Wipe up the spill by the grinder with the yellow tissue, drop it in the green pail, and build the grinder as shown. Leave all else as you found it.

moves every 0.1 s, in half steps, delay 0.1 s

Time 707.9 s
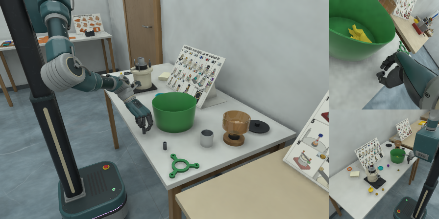C529 R471642463500600500583500444020t515530624i523565625m506566625r490540566l479539560e420556409

R498502501t500503500i500495500m500496500
Rt500503500i500495500m500495500
Rt500504500i500495500m500495500
Rt500504500i500495500m500495500
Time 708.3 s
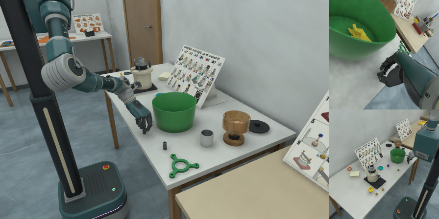C529 R471642463500600500583500444012t515533624i523559626m506561625r490540566l479539560e420556409

Rt500501500i500495500m500495500
Rt500499500i500494500m500500499
Rt500503499i500499499m500498499
Rt500509498i500499499m500497499r500500499l500500499
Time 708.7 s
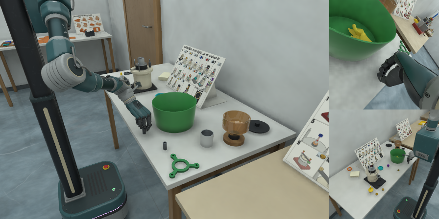C529 R471642463500600500583500444010t515532625i524554626m507559625r490540566l479539560e420556409

Rt501511497i499499499m499496499r500500497l501500497
R498496501i499497499m499495498
R496478502500498500500t500508498i499496499r500500497l501500497
R497454504500494500500i499495498r500500497l500500497
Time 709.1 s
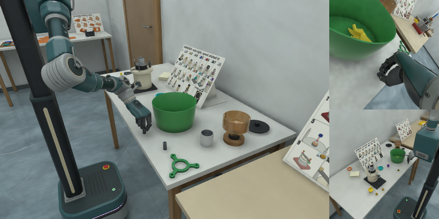C529 R471641463500600500583500445007t516535624i524556626m506559626r490540563l479539557e420555409

R498426510500482500500r500500497
R497408524500472500500
R493404544500466500500t500509497m500495498r500500497l501501498e533448477
R488410564501464502500t501510497m500494498
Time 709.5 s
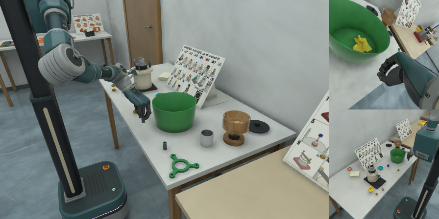C529 R471623468500600500592500460007t515534624i524555625m506559626r490540560l479540554e425545403

R485422581501462502500t501511496m500494497r500501497l500501498
R483438594500462500500t501511496i499495498m500493497l500501498
R483452603500464500500
R482462610501464502500t500511497r500501499l500501499
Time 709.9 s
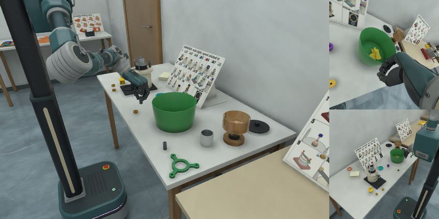C529 R467609486500600500599500486007t516535624i524555625m506558625r490541557l479541551e429550408

R481470613501462502500e525556562
R481474613500462500500t500508498i499497499m500495498r499501499e528552569
R481476613500462500500r499501499e529548575
R478476612500464500500r499502499e529544579
